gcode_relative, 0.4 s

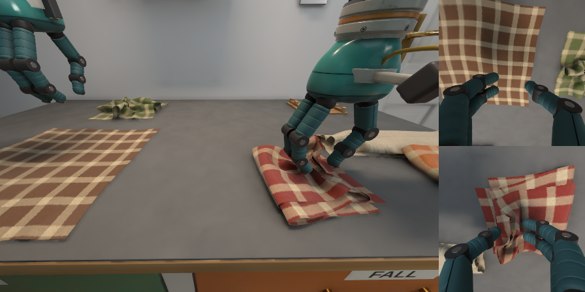R 382 -149 204, 1 0 -100, -9 100 0, 33, tips 0 -25 145, 12 25 146, -12 25 146. L 485 279 283, 0 1 -100, 100 1 0, 40, tips 0 29 145, 12 -28 147, -12 -28 147. Base. Head 0 30. Camera 189 0 336, 87 0 -50, 0 -100 0

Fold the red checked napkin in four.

T1 G91 G1 X-0.3 Y-0.7 Z-0.1 A0.0 B0.0 C0.0 S23.3
T1 M100 (thumb) 0.0 9.6 -2.9
T1 M100 (index) 0.0 -7.8 -2.1
T1 M100 (middle) 0.0 -7.0 -2.0
